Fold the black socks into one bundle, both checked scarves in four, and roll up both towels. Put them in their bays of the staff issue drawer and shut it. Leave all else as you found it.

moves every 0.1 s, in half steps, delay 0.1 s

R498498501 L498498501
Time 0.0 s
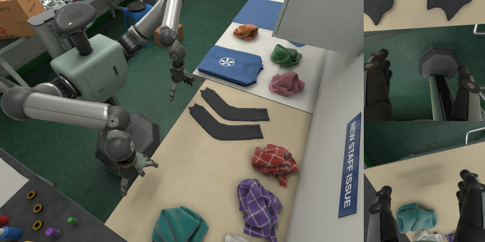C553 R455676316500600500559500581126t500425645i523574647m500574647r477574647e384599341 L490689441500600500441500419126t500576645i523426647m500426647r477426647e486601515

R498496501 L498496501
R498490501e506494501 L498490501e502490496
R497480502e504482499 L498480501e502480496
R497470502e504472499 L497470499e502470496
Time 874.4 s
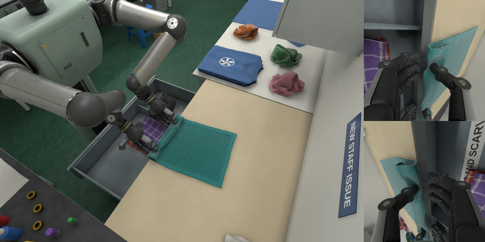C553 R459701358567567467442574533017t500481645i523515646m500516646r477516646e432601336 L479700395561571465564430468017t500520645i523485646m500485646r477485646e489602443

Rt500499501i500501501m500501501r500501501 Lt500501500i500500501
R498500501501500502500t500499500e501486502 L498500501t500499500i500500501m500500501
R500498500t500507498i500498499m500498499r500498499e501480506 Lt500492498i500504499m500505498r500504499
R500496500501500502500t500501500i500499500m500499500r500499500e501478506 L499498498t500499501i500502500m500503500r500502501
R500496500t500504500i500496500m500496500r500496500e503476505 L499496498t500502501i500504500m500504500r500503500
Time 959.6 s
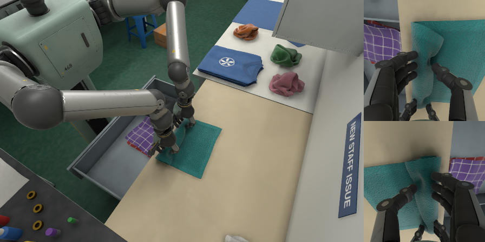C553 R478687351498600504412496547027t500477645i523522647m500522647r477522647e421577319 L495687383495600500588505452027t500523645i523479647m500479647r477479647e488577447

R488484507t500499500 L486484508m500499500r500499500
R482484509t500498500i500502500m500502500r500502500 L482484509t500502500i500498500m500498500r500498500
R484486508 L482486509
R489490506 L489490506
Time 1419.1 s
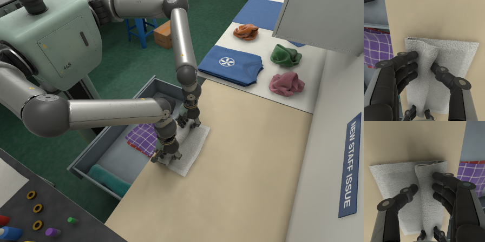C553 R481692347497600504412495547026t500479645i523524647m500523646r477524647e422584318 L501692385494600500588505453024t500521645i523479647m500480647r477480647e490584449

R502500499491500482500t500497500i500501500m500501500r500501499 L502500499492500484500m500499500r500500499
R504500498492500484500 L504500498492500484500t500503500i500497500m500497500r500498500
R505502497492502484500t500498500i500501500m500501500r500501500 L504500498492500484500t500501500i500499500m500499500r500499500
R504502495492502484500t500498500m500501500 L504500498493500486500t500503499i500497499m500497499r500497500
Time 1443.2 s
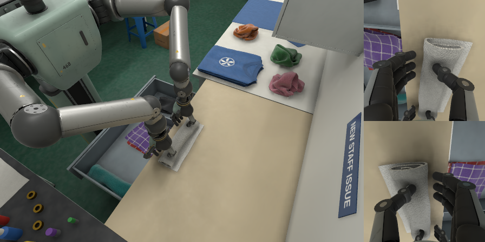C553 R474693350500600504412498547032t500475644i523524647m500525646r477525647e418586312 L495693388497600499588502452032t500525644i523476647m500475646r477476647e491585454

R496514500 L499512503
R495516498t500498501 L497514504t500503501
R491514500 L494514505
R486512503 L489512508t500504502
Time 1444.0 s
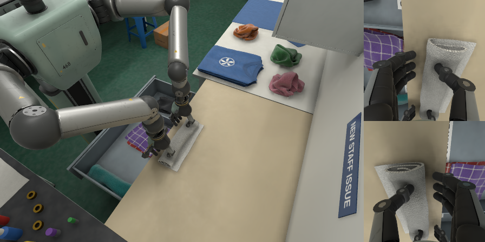C553 R473694351502600503412500547037t500470646i523524647m500525646r477525647e417587311 L494693389499600498588500453036t500529645i523476647m500475646r477476647e491585456

R480512508t500505500 L480512513t500497500
R480512508t500507499 L480512513t500495500
R479512507t500508499 L481512512t500492500
R477512508t500510499 L481512512t500491499
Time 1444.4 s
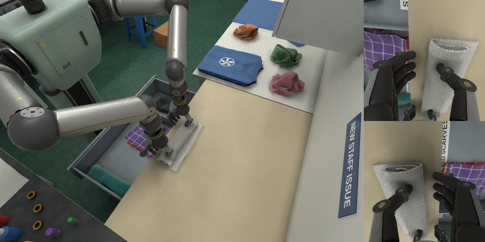C553 R470694352502600503412501547038t500468646i523524647m500525646r477525647e417587311 L491693390499600497588499453039t500533646i523476647m500475646r477476647e492585457

R478512509t500510498 L480512513t500490499
R480512508t500511498 L480512513t500489498
R480512508 L480512513t500489498
R480510508t500510498 L480512513t500490498
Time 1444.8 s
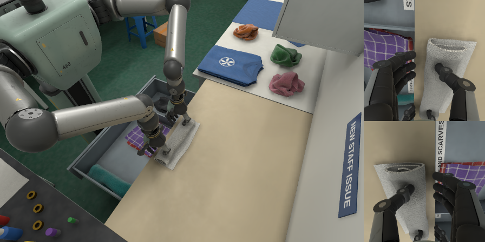C553 R468694354502600503412500547035t500472645i523524647m500525646r477525647e416587310 L489693391499600497588499453036t500529645i523476647m500475646r477476647e492585458

R479510507t500509499 L481512512t500491499
R479510507 L481510512t500492499
R480510508 L480510513
R480510508 L480510513
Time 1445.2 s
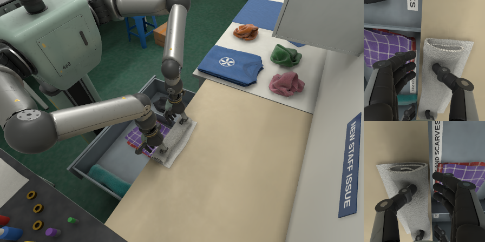C553 R465694355501600503412500547030t500477644i523524647m500525646r477525647e415587309 L486693393499600498588500453031t500524644i523476647m500475646r477476647e492585459

R480510508t500504500 L481510512t500496500
R480510506t500503500 L481510512
R479510507 L481510512t500497500
R480510508t500502500 L481510512t500497500
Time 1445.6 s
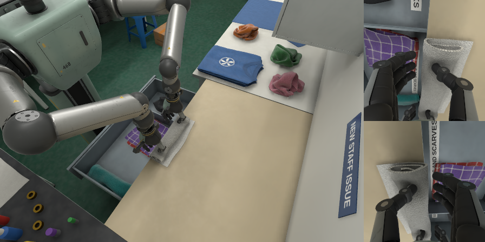C553 R463694356501600503412500547030t500477645i523524647m500525646r477525647e415587308 L484693394499600498588500453030t500523645i523476647m500475646r477476647e492585460

R480510508 L482510514t500498500
R481510508t500502500 L482512514
R480510508t500502500 L481512512t500498500
R480510508 L481510512t500498500
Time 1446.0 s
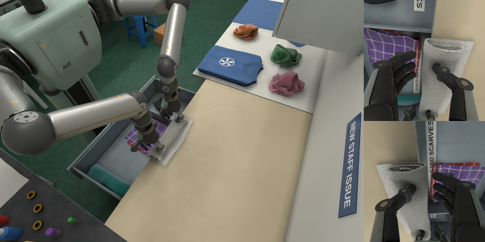C553 R460694358501600503412500547032t500475645i523524647m500525646r477525647e414587308 L481693395499600498588500453032t500525645i523476647m500475646r477476647e492586461

L485510510
Rt500503499 Lt500497500
hold
hold
R490512503495500496500 L490512507498500496500
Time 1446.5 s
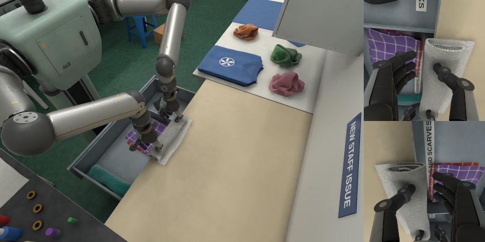C553 R459694358501600503412500547033t500474645i523524647m500525646r477525647e414587308 L480693396499600498588500453033t500526645i523476647m500475646r477476647e492586462

R488514504491500487500i500501500 L489514508493500488500
R487512505491500482500t500503500 L487516509491500482500
R488512504491500482500 L489516508491500482500t500497499i500499499r500499499
R490512503492500484500t500503500 L490514507493500483500i500499500r500499500
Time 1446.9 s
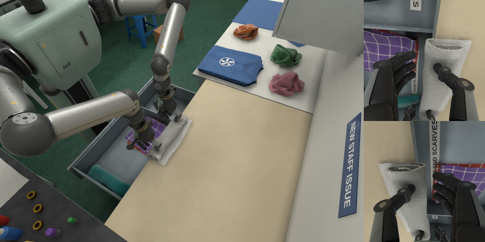C553 R458695359513599496413513547034t500473645i523524647m500525646r477525647e414587307 L479694396511599491587486453034t500527645i523476647m500475646r477476647e493586463

R490512503492500484500t500502500i500501500m500501500r500501500 L490514507493500483500t500497499i500498500m500499500r500498500
R490512503491502482500 L492514506492500484500i500499500
R491512505490502485500t500502500i500502500m500502500r500502500 L492514506492500484500t500497500i500498500m500498500r500498500
R493512504490500485500t500502500 L492514506492498484500t500497500
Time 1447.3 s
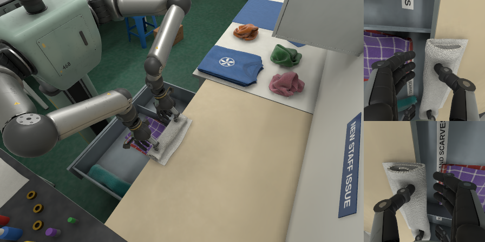C553 R458696359527596489416529546035t500472645i523525647m500525646r477525647e414588308 L479695397524596484585471455036t500528645i523474647m500475646r477474647e493588464

R493512504492500484500t500502500 L494514505492498484500i500499500
R495512503491500482500 L494512505493500483500
R496512502491500482500 L496514505492500481500
R496512502490502481500 L497514504491500482500e497516477
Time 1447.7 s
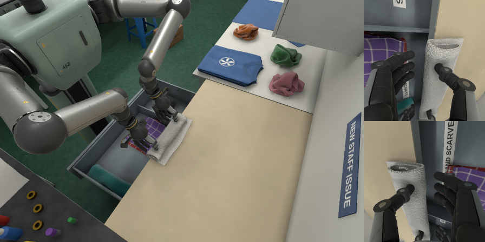C553 R457697359540590482421543543037t500472645i523527647m500527646r477527647e417591311 L478697397537590477580456458038t500529645i523473647m500473646r477473647e493590461

R496510502490502481500t500502499e525516530 L499514503490498481500t500497499e499520471
R498510501488500481500 L499514503490498481500
R499510503489500483500t500502500i500499500m500499500r500499500 L499512503491500482500t500498500i500501500m500501500r500502500
R499510503493500486500t500503500i500497500 L501512502493500486500t500496500i500502500
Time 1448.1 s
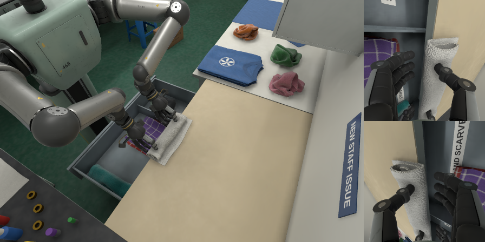C553 R457699359552581475429558539037t500472645i523527647m500527646r477527647e422594317 L478698397550581470572442463037t500529645i523473647m500473646r477473647e492594455

R501504502494500489500t500499500 L502506499497500490500t500501500
R502504499496500493500t500501500i500499500 L502506499498498492500t500499500i500501500
R504504498496500493500t500507499i500497499m500497500r500496500 L504506500496498493500t500494498i500503499m500504499r500503499
R504502500495502491500t500501500i500498500m500499500r500499500e516508526 L504504500496498493500t500500501i500501500m500501500r500501500
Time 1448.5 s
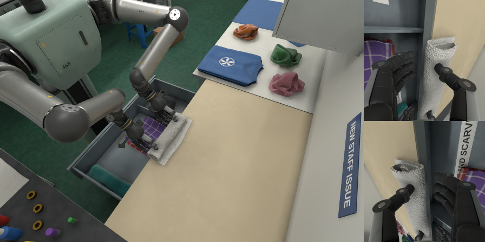C553 R458699359558576471434565537036t500471645i523524647m500526646r477526647e425598322 L479699397557576467567435466037t500528644i523475647m500474646r477475647e491598451

R503502501496500493500t500503500i500496500m500496500r500496500e518498529 L504502500496500493500t500502501i500505500m500504500r500504500
R503500501498500496500t500499500i500496500m500495500r500495500e513488520 L502502499m500504500r500504500
R502498499i500495500e507482512 L502500499i500505500m500504500r500505500
R504496498i500496500m500495500r500495500 L503496496i500505500m500504500r500505500
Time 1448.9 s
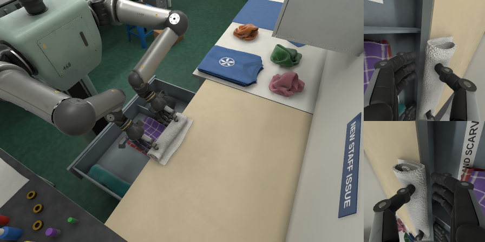C553 R459699358562572469437569536030t500473644i523520647m500521646r477521647e428598327 L480698397560572465564431467033t500529645i523479646m500479646r477479646e490601449

R504498498i500495500m500495500r500495500 L501498497i500505500m500504500r500504500
R502496499t500499501r500495500 L501496497i500505500m500504500r500504500
R502494499501500502500t500502500i500498500m500499500r500499500 L502496499501498502500i500505500m500504500r500504500
R502494499t500511497i500495498m500496498r500496498 L502494499i500504500m500504500r500504500
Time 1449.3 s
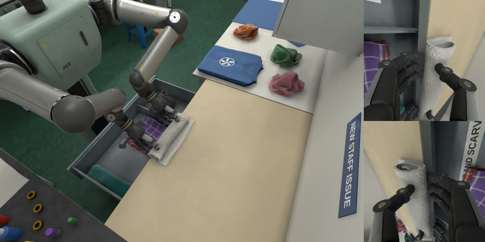C553 R460698358562573469437569536026t500472645i523515647m500516646r477516647e428595328 L481698396560573466565431467029t500530645i523485647m500483646r477484646e490600449

R502496499501500502500t500502500i500497500m500497500r500497500 L501494497501500502500m500504500r500504500
Rt500504500m500496500r500496500 Lt500497500m500501500r500501500
R498498501t500505501m500497501r500498501 Lt500490498i500504499m500503499r500503499
Rt500509501 Lt500499500i500501500m500501500r500501500
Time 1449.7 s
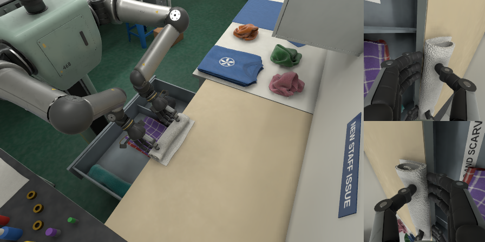C553 R460698357561573470436568536020t500476644i523513647m500514646r477513646e428594326 L482697396559573466565432467025t500529645i523488646m500486646r477487646e490598450

Rt500505500i500498500m500499500r500499500 Lt500497500m500502500
Rt500511496i500492498m500493498r500492498 Lt500496501m500502501r500501501
Rt500520491i500486495m500487495r500487495 Li500503500m500504500r500504500
Rt500524488i500485494m500485494r500485494 Lt500495500i500504500m500504500r500505500
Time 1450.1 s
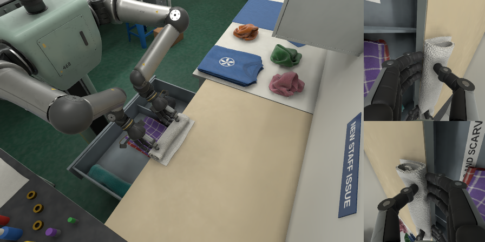C553 R460697357561573470436568536013t500480645i523509646m500511646r477510646e428594326 L482697396559573466565432467020t500526645i523489646m500488646r477488647e491598450

Rt500521490 Lt500493499i500505500m500505500r500505500
Lt500498499i500505500m500504500r500505500
Ri500493497r500492497 Li500505500m500505500r500505500
Li500505500m500505500r500506500
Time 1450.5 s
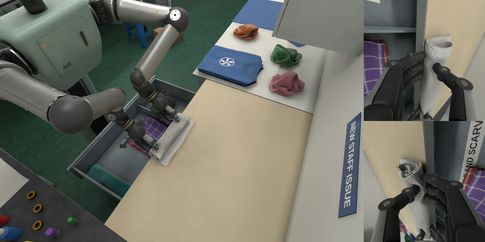C553 R461697357561573470436568536009t500483644i523503644m500509645r477504644e428594326 L482697396559573466565432467015t500526646i523494647m500493647r477494647e490598450

Li500505500m500505500r500506500
Rt500520491 Li500502499r500503499
Lt500487496i500505497m500506497r500506497
Lt500478492i500509495m500510494r500510494
Lt500472489i500512494m500513493r500512493
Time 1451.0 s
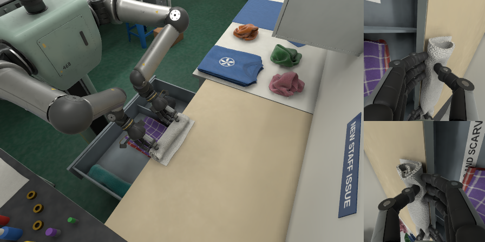C553 R460697357561573470436568536009t500483644i523503644m500509645r477504645e428594326 L481697396559573466565432467012t500526645i523498646m500496647r477498647e490598450

Lt500476490m500512494
Li500508496r500509495
Lt500478491
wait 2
R497494499501500502500 L498494501501500502500
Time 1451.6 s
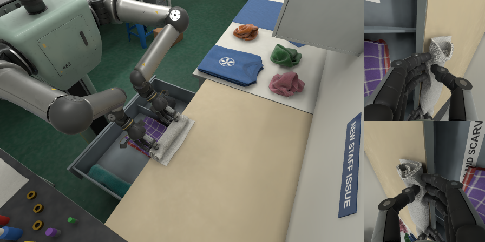C553 R461697357561573470436568536009t500483644i523503644m500509645r477504645e428594326 L482697396559573466565432467006t500520644i523503644m500496647r477501645e490598450

R497488499502500504500 L500488500502500504500
R499484498502500504500i500493497 L500484500502500504500
R500486500502500504500t500520491m500487496 L500484500502500504500m500514493r500510495
R500486500 L503484496502500504500
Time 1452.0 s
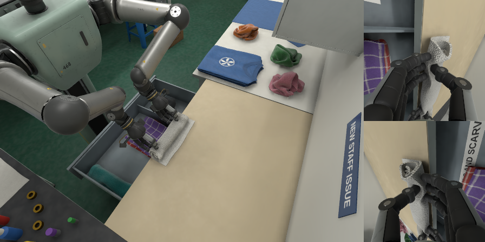C553 R461695357559575471434566537008t500483643i523502644m500509645r477504645e427591324 L482695396557575467567434466006t500520644i523503644m500496647r477501645e491596452

R501486497502500504500 L503486496502498504500e501480506
R503486496506500511500t500520490i500493497m500487495r500492496 L504488498506498511500e503474519
R503488496508500516500 L504488498509500518500e507470535
R503488496510500519500 L504488498510500519500
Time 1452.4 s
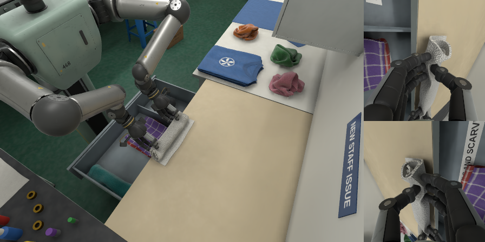C553 R461693357555579473431561539008t500484643i523502644m500510646r477503645e424587321 L483693395553580470571439464006t500519644i523503644m500496647r477501645e491591454

R506486495511500521500 L505484497510500519500i500508496
R506488495511500521500 L505488497511500521500
R506490495510500519500m500486494 L507488496511500521500
R506492495510498519500 L508492498510500519500
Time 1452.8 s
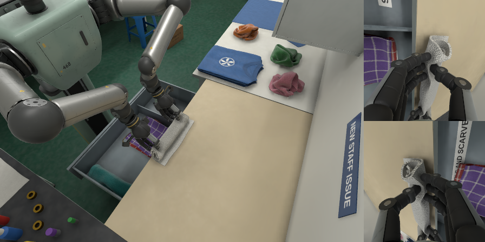C553 R463691356541589480422546543008t500485643i523502644m500510647r477503645e418582313 L484690394540589477579454459006t500519644i523503644m500495647r477501645e492586461

R506492495510498519500t500519491i500492496 L505492497508500520500
R504492495510500519500 L505492497508500520500
R504494495510500519500 L507492496510500519500
R503494494510500519500 L505494497510500519500
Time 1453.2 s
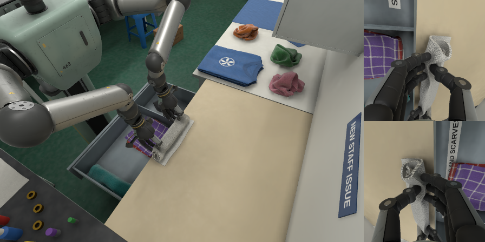C553 R464689356528595488416530545007t500485643i523502644m500510647r477503645e415580310 L486689393526595483584469456006t500518644i523503644m500495647r477501646e493584464

R503494494510500519500 L505494497510500519500
R504494495510500519500 L506494499510500519500t500480491
R504496495510500519500 L506494499510500519500
R504496495510500519500e506498508 L506494499510500519500
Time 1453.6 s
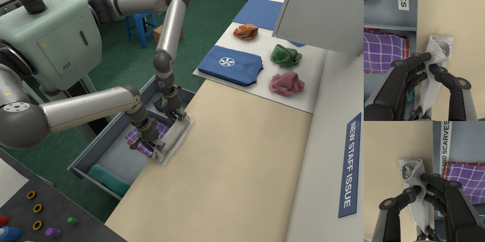C553 R465688355514599496413514547007t500486643i523502644m500510647r477503645e414580309 L487688393512599491588486454006t500518643i523503644m500495647r477501646e492583464

R504496495510500519500 L505496497510500519500r500511494e497498477
R504498495510500519500 L506496499510500519500
R504498495509500518500 L506496499509500518500
R504498495510500519500 L508498498510500519500
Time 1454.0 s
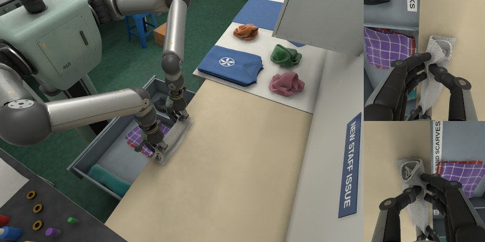C553 R467688354500600504412498547007t500486642i523502644m500511647r477504645e415580310 L488687392497600498588502453005t500518643i523503644m500495648r477500646e492582460

R506500495510500519500 L508500498512500519500
R507502492508500519500 L510500497511500517500m500516492
R507502492508500519500 L509500495508500516500
R507500492509500518500r500491496 L510500497508500516500
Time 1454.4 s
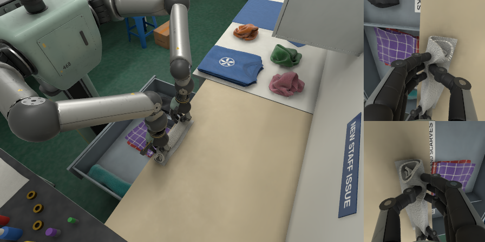C553 R469688353486598511413483546007t500486642i523502644m500511647r477504645e419581314 L490687391484598506587517453005t500517643i523503644m500494648r477500646e491583454

R507500492508500516500 L512500496510500515500
R507502492507500517500 L512500496511500517500e483506441
R507502492507500517500 L512500496508500516500e482502444
R510502493507500512500m500484493 L513498495506500511500e484500452
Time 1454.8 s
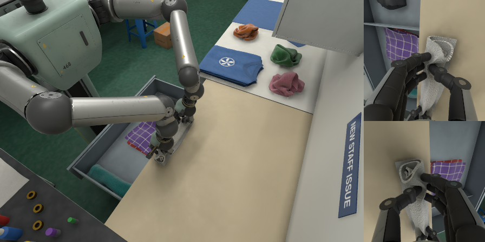C553 R471688352474595517416469544007t500487642i523502645m500511648r477504645e423584320 L492688390471595513583531454005t500517643i523503644m500494648r477500646e489585445

R510500493504500507500 L512500496504500507500e481504456
R505504493501500506500 L510504497505500504500
R505504493501500506500 L510502497505500504500
R507504492501500506500 L512502496503500505500
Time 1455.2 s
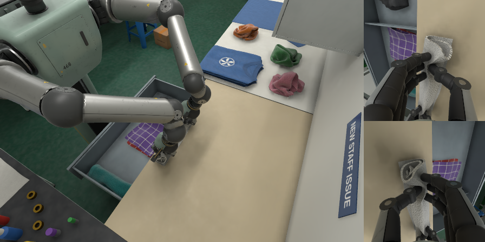C553 R473688351468593520418462543007t500487642i523502644m500511648r477504645e428586326 L495688388466593516581537455005t500517643i523503644m500494648r477500646e486585437

R508506494500500504500 L512504496502498504500
R508506494 L510504497
R507506492497500499500 L508506498501500497500
R505504493498500496500 L508506498499500494500
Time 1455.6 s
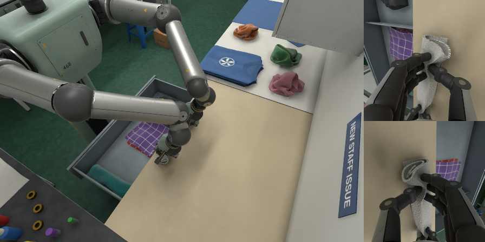C553 R476689349466592521419460542007t500487642i523502644m500511648r477504645e431588332 L497688387464592516580540456005t500517643i523503644m500494648r477500646e483587431

R506506495497500495500 L508506498499500494500
R506508495495500496500 L508506498497500495500
R505508493495500496500 L508506498
L507504501
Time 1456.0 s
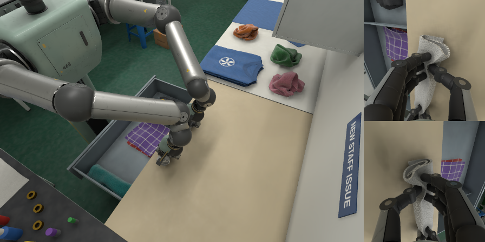C553 R478690348469593520417463542007t500487642i523502644m500511648r477504645e431589333 L499690386467593515582536455005t500517643i523503644m500494648r477500646e483588431

L503502501501500497500
hold
hold
R501504497t500517492 L504504500m500516492
